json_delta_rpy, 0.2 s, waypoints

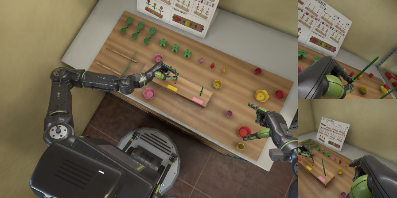R 419 -318 278, -9 53 -85, 95 30 8, 72, tips 15 -12 123, 16 105 124, 6 44 74, -10 40 66, -22 39 60. L 492 8 144, 24 -91 -34, -97 -25 -1, 0, tips 15 -38 125, 17 -54 126, 6 -44 70, -10 -41 62, -22 -40 56. Base. Camera 231 -142 1017, 12 22 -97, 49 -86 -14

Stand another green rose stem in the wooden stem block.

{"right": {"position": {"x": -0.1, "y": 0.0, "z": -0.3}, "rotation": {"roll": 0.0, "pitch": 0.1, "yaw": 0.0}, "thumb": {"thumb_x": -0.2, "thumb_y": 0.3, "thumb_z": 0.1}, "index": {"index_x": 0.2, "index_y": 0.2, "index_z": 0.4}, "middle": {"middle_x": 0.0, "middle_y": 0.0, "middle_z": -0.1}, "ring": {"ring_x": -0.1, "ring_y": -0.6, "ring_z": 0.1}, "little": {"little_x": 0.8, "little_y": -0.4, "little_z": -0.4}}, "left": {"position": {"x": -0.9, "y": -0.6, "z": -0.7}, "rotation": {"roll": 0.0, "pitch": 0.4, "yaw": 0.0}, "thumb": {"thumb_x": 0.7, "thumb_y": -5.4, "thumb_z": -2.0}, "index": {"index_x": 0.8, "index_y": 5.4, "index_z": -1.7}, "middle": {"middle_x": 0.0, "middle_y": 0.0, "middle_z": -0.1}, "ring": {"ring_x": -0.1, "ring_y": 0.0, "ring_z": -0.3}, "little": {"little_x": 0.6, "little_y": 0.1, "little_z": 0.5}}, "base": {"forward": -0.1, "left": 0.2, "turn_left": 0.0}}
